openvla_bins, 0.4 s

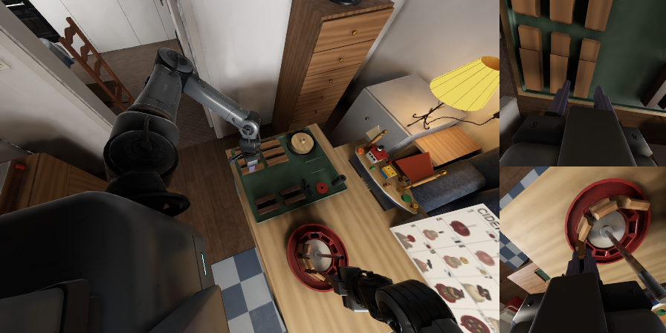R 281 374 544, -1 45 89, 0 -89 45, 11. L -2 -7 848, 1 44 90, 34 84 -41, 47. Base. Camera 825, 0 -44 -90

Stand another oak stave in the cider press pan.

127 131 133 130 127 126 0 128 133 136 128 126 129 127 128 128 128
